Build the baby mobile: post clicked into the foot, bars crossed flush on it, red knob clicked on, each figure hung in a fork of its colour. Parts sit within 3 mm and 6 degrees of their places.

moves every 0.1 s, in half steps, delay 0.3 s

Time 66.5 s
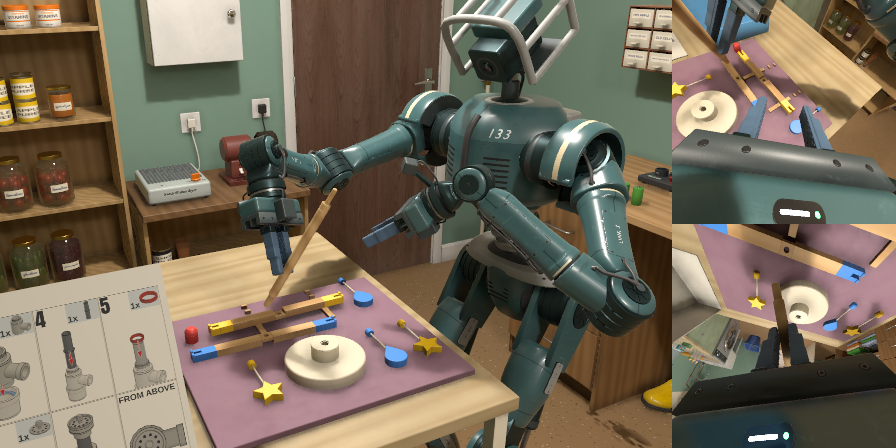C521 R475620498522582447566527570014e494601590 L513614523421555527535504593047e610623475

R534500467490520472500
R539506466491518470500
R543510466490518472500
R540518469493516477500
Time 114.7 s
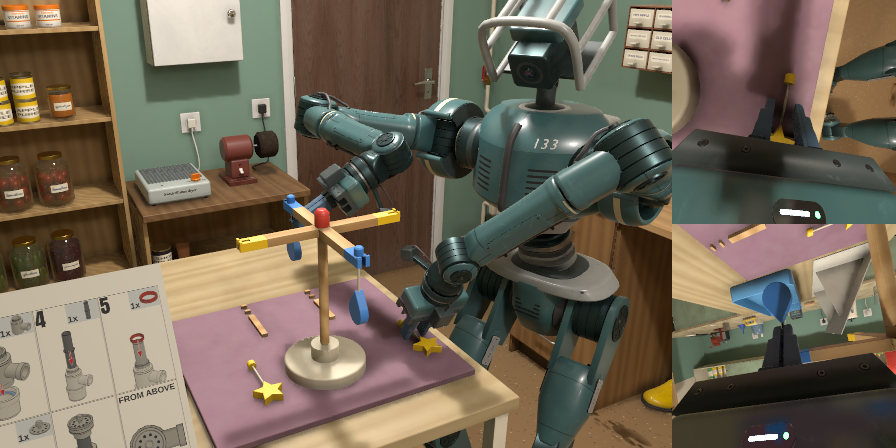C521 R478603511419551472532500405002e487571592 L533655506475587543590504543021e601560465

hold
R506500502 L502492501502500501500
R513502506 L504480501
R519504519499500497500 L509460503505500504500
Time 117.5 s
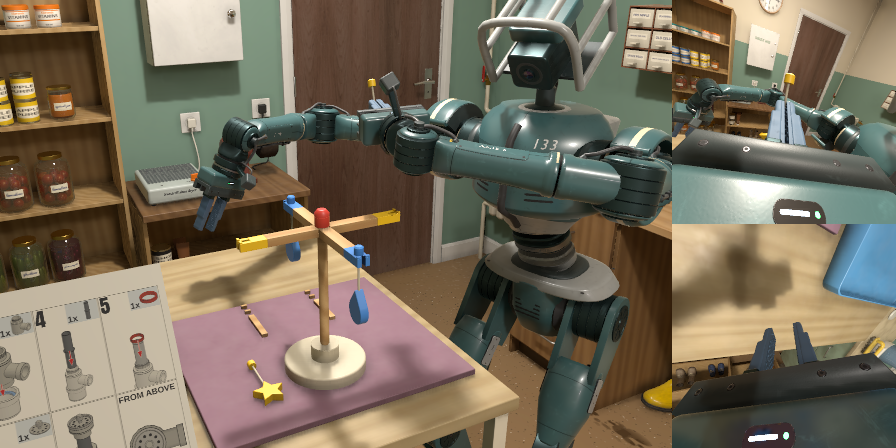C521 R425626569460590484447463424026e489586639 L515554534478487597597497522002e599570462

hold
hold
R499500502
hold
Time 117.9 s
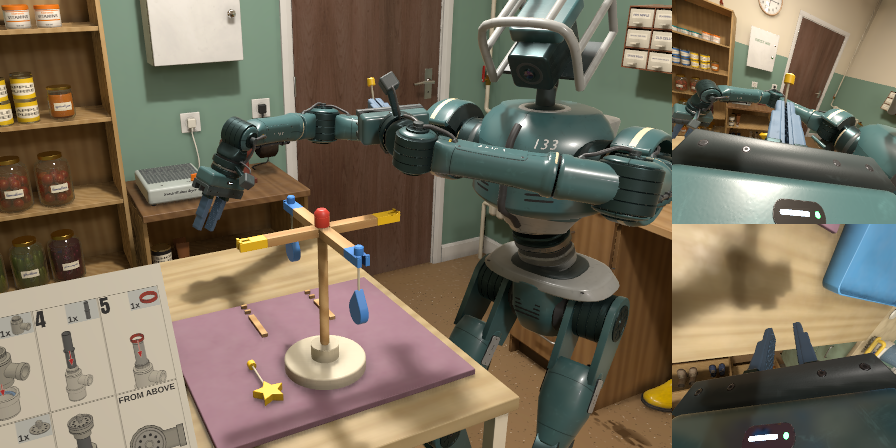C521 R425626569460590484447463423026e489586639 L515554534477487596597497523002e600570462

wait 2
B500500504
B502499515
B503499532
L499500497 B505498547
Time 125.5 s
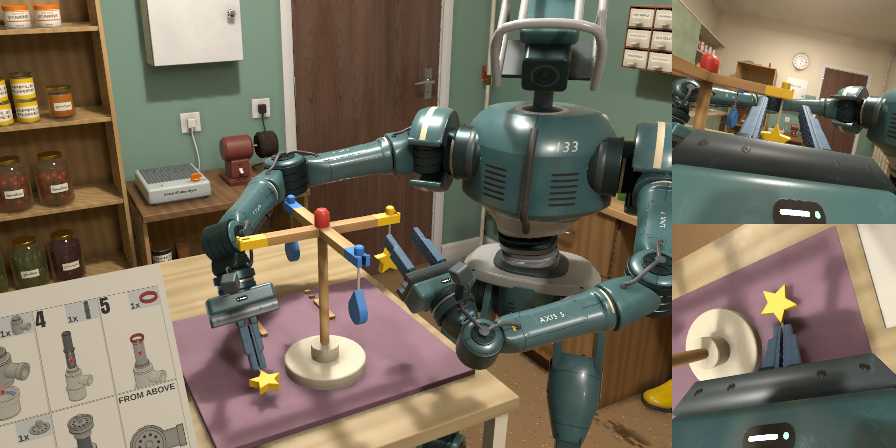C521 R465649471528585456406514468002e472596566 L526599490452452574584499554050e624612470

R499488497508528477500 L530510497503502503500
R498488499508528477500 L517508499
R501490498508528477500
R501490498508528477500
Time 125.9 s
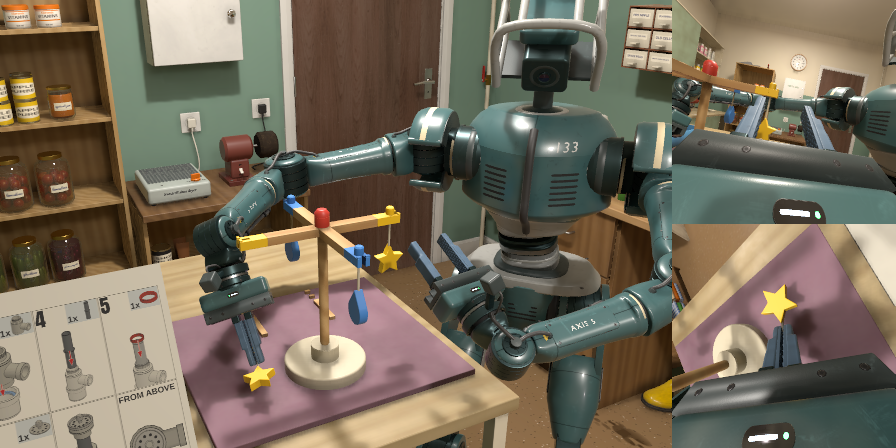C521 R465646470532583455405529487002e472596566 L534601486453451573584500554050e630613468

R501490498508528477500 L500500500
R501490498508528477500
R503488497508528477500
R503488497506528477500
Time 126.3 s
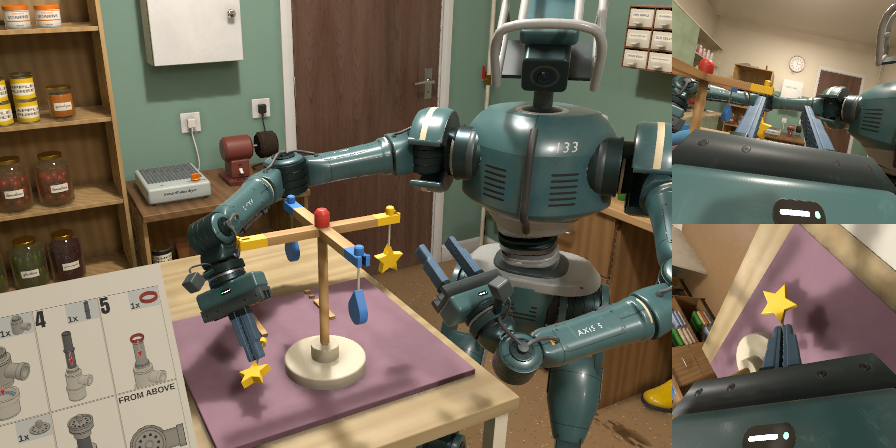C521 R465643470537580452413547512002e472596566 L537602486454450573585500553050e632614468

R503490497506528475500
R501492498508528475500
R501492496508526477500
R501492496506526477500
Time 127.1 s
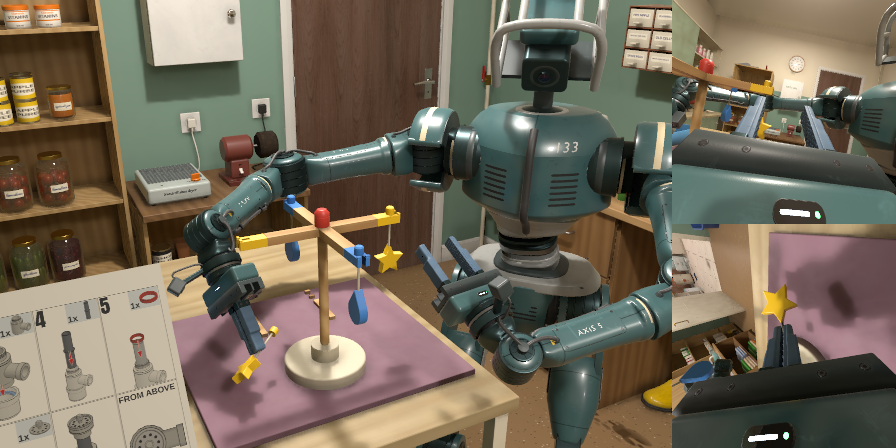C521 R465639468542571443448570549002e471596569 L537602486454450573585500553050e632614468

R493496496508526475500
R491496495508526475500
R491496495508526475500
R489496496508528475500
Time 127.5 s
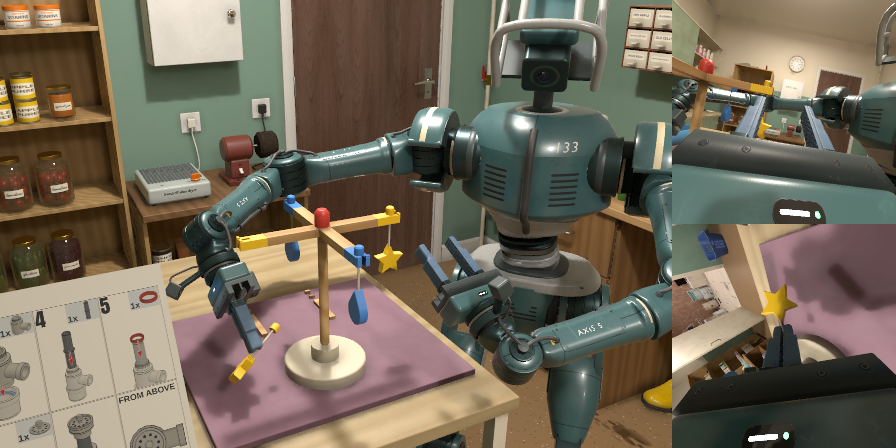C521 R464638467542567438473574562002e471597570 L537602486454450573585500553050e632614468

R487496496508528475500
R487496496508526475500
R487494496508526475500e498492499
R485492495508526475500
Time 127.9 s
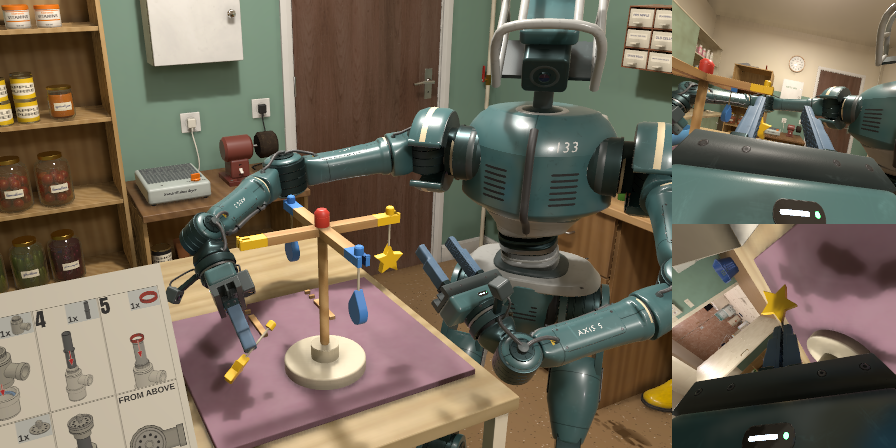C521 R462637466541563434501572569002e471597571 L537602486454450573585500553050e632614468

R485490495508526475500
R485490495508526475500
R485488495508526475500
R485486495508524475500
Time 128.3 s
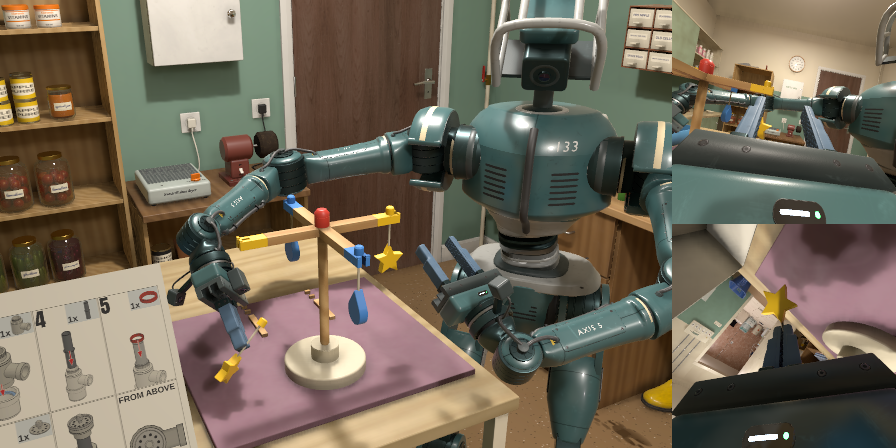C521 R459636465539559430529565570002e471596571 L537602486454450573585500553050e632614468

R485484495508524475500
R487480496509524473500
R488474498509526473500
R488468498509524473500
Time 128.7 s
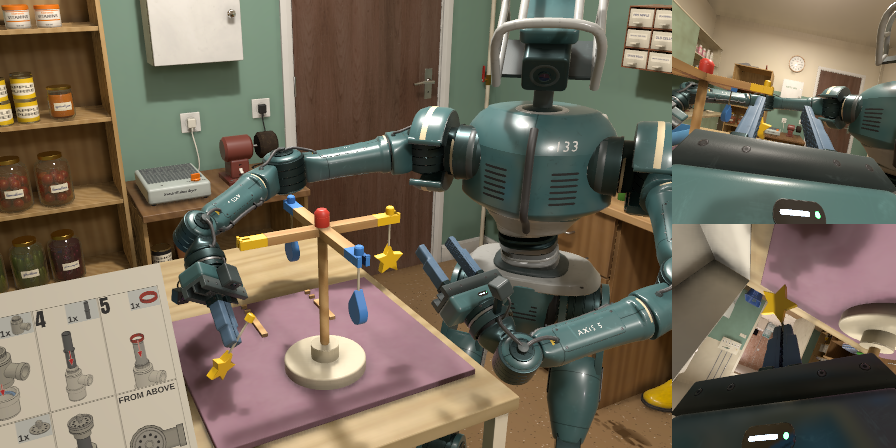C521 R456634464536557426551554567002e471595571 L537602486454450573585500553050e632614468

R491466497509524473500
R494458498509524473500
R496448499507522473500
R498438499506522470500
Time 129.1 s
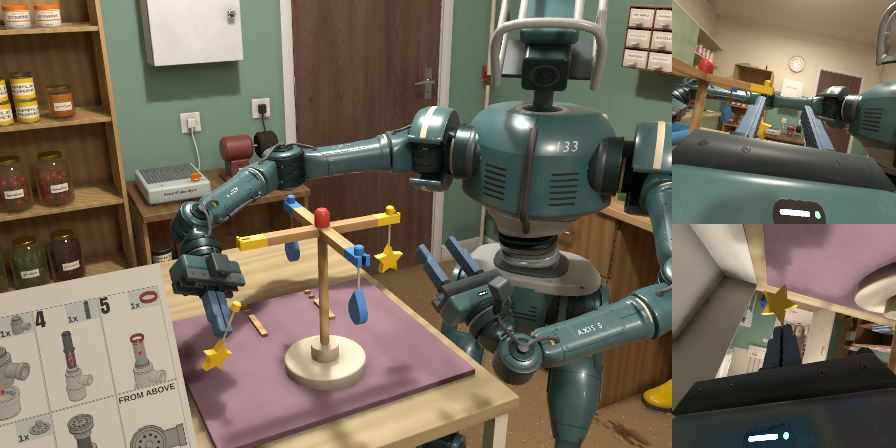C521 R453627464533555423574535557002e470592572 L537602486454450573585500553050e632614468

R504430501506520470500
R511430504507516473500
R520436509505512478500
R522452511503508486500
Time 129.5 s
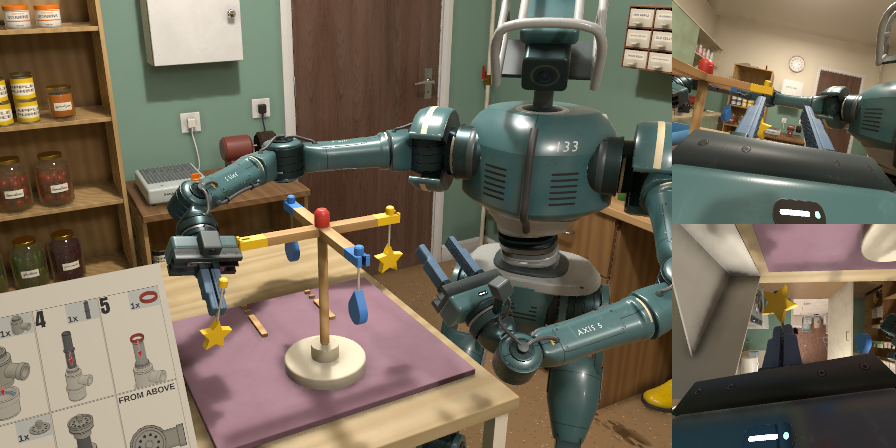C521 R452615463531552420589515544002e470587574 L537602486454450573585500553050e632614468

R520472511501504492500
R515488507
R506496502
hold
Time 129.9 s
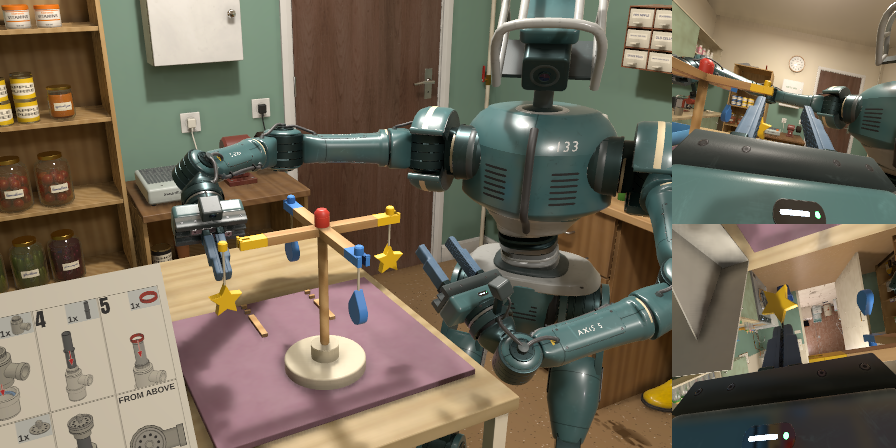C521 R456603465531550419593501537002e469584578 L537602486454450573585500553050e632614468

hold
hold
hold
hold
hold
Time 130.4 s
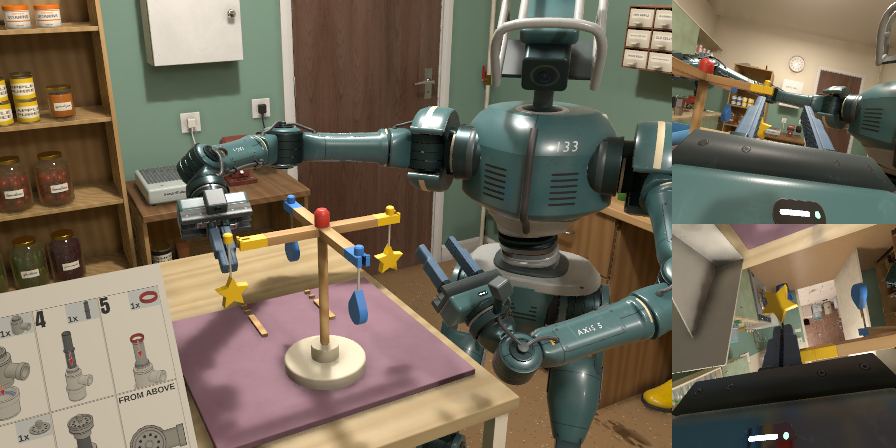C521 R457602466532550419593500537002e469584578 L537602486454450573585500553050e632614468

R503500499
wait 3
R499498504500504500500
R502496507500506500500
R505496510500504500500
R509496511500504500500
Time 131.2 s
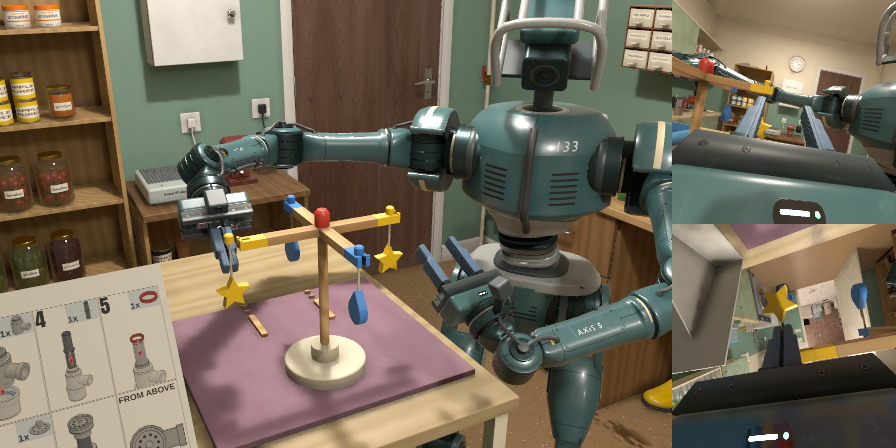C521 R458602466532550419593500536002e469584579 L537602486454450573585500553050e632614468

R514498509
R516498508
R516500508
R516500508
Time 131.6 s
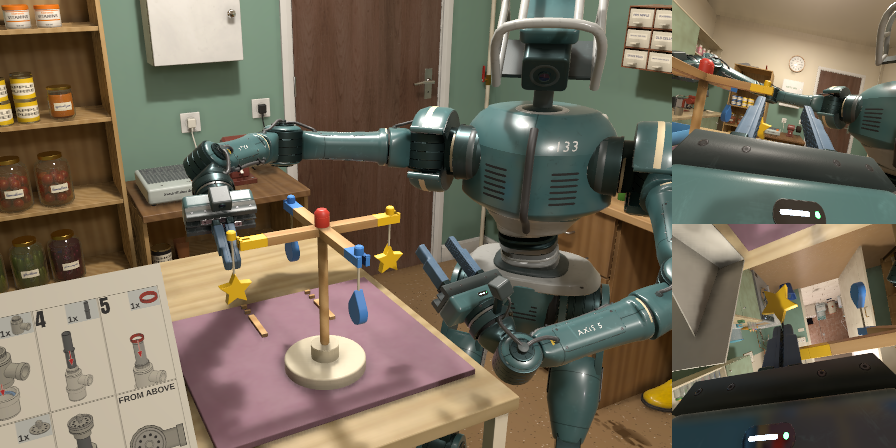C521 R459601468528550418594500533002e469583583 L537602486454450573585500553050e632614468

R512502508
R511502506
R508506503
R504508501
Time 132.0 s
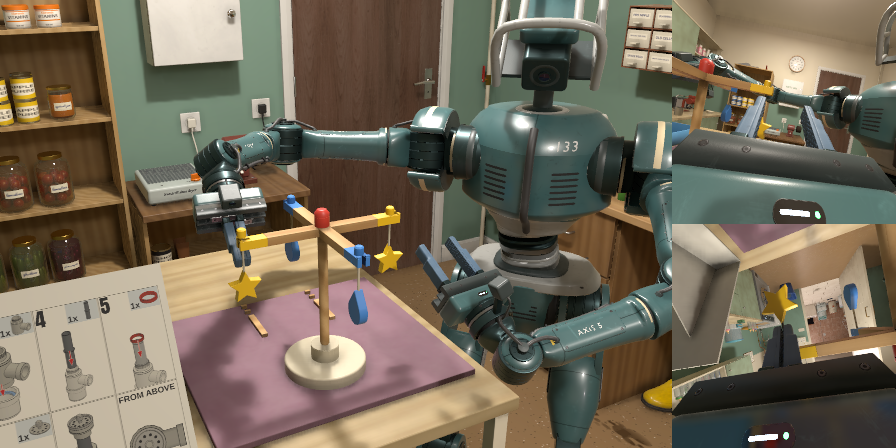C521 R463601469528550418595500533002e469583586 L537602486454450573585500553050e632614468

R500508500
R500506500
hold
hold
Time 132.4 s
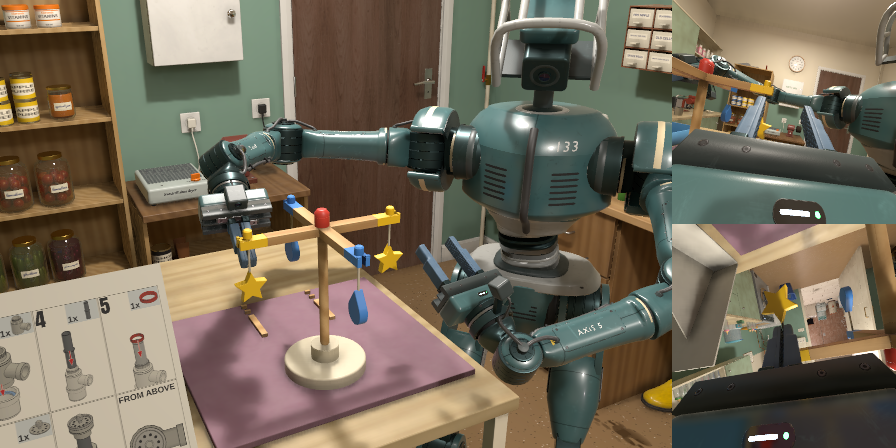C521 R464602470528550418594500533002e469584587 L537602486454450573585500553050e632614468

hold
R498500499500500500524
hold
R500500500
hold
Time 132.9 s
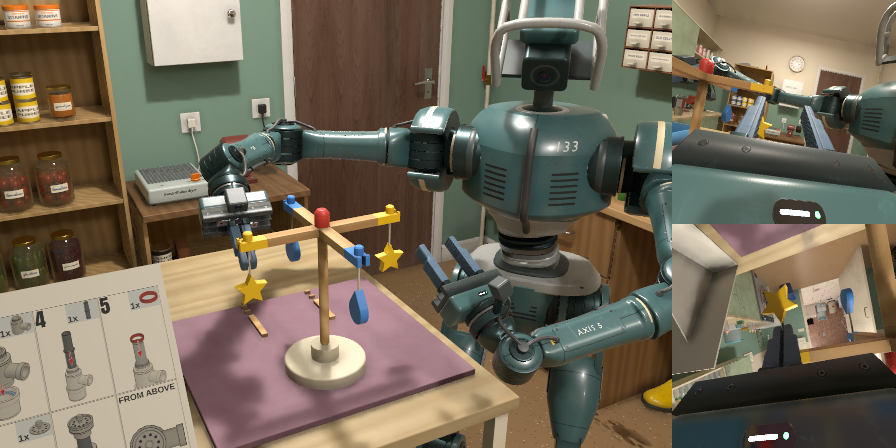C521 R464603470528550418594500533002e469584586 L537602486454450573585500553050e632614468

hold
hold
R499500504 L507496498
R496502513 L520488492
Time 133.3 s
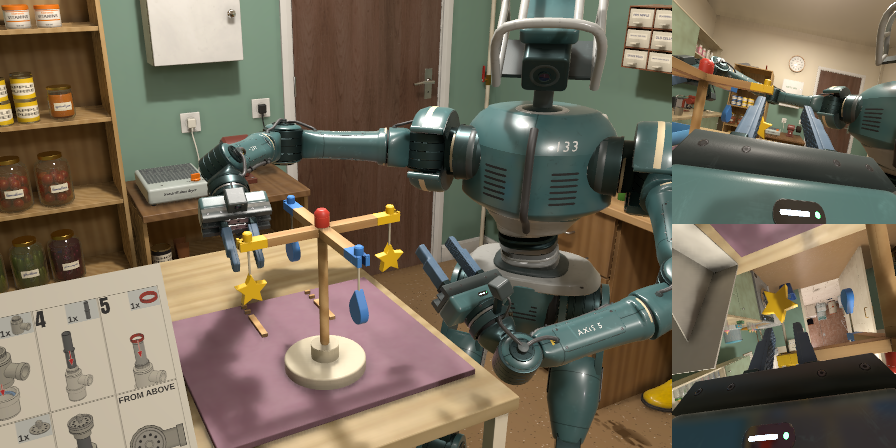C521 R464603470528550418594500533026e469584586 L537602486454450573585500553050e632614468

R487502525500500500524 L535476484
R476504541 L552466477
R463504553 L554466476
R450502561 L544474481
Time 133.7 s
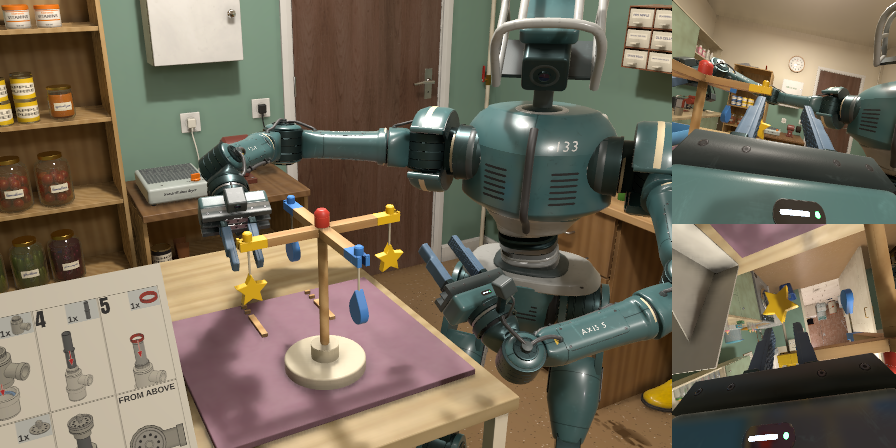C521 R463603471528550418594500533026e469584588 L539601485454450573585500553050e634613467

R441502565 L525482489499502502500
R434502567 L510492495
R435500563
R443500559
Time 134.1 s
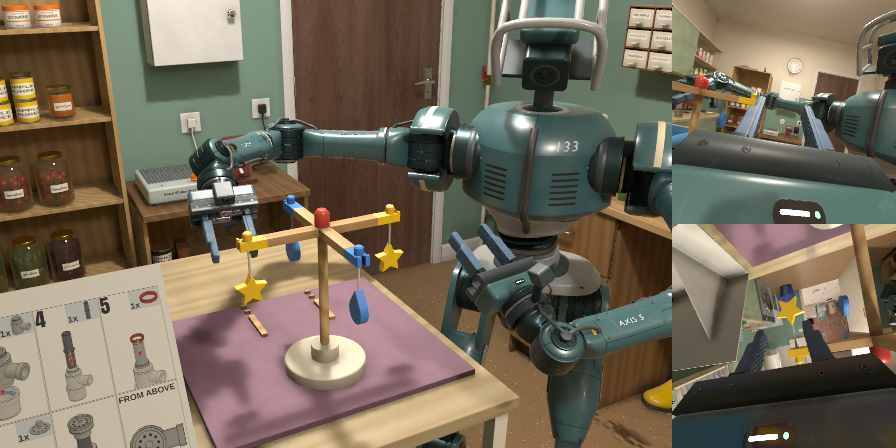C521 R454604484528550418595500533050e470586597 L550593480454450573585500553050e645610464

R455500548
R468500534
R482500517
R492500506
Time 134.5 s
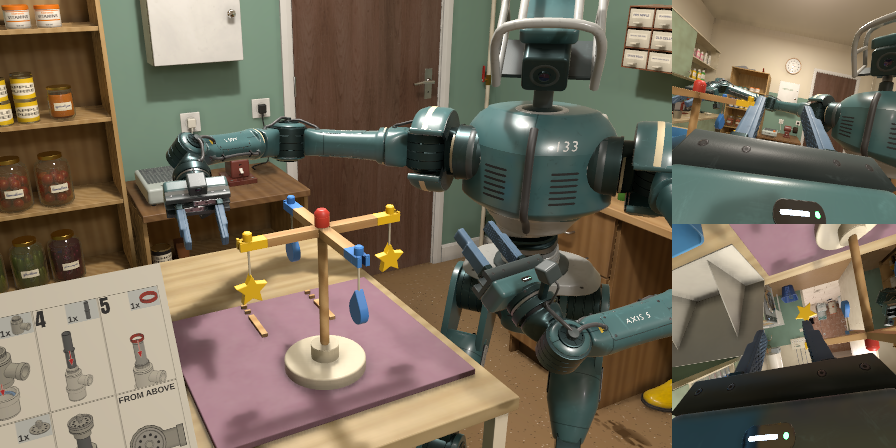C521 R441604497528550418594500533050e471586601 L550593479455450574585501553050e645610464

hold
hold
hold
hold
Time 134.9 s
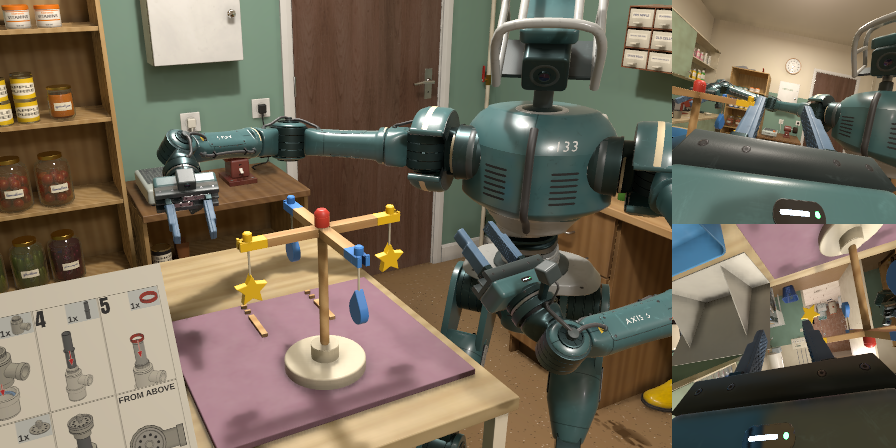C521 R437604501528550418594500533050e471586602 L550593479455450574585501553050e645610464

hold
hold
hold
hold
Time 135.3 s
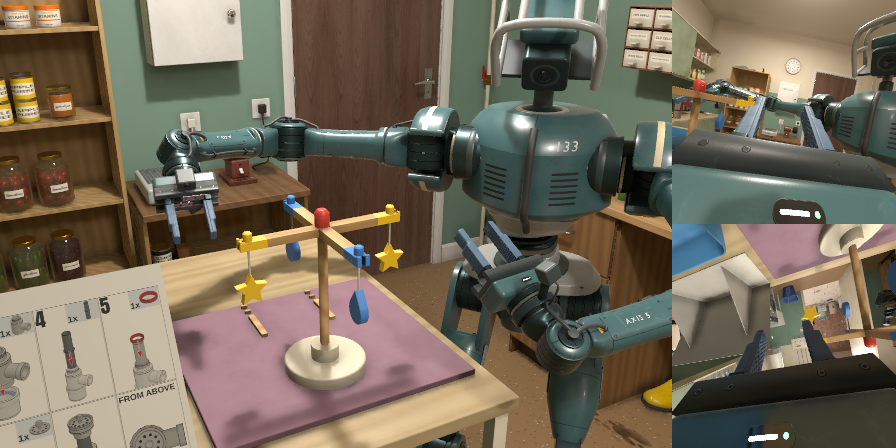C521 R437604501528550418594500533050e471586602 L550593479455450574585501553050e645610464

hold
hold
hold
hold
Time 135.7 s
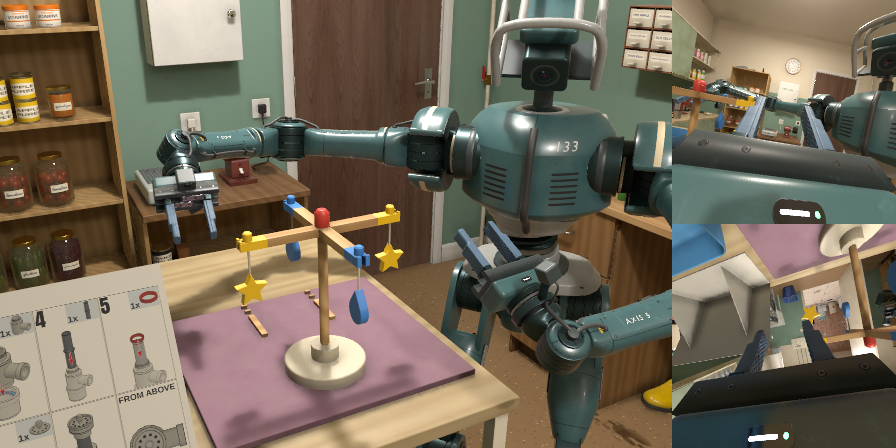C521 R437604501528550418594500533050e471586602 L550593479455449574585501553050e645610464

done
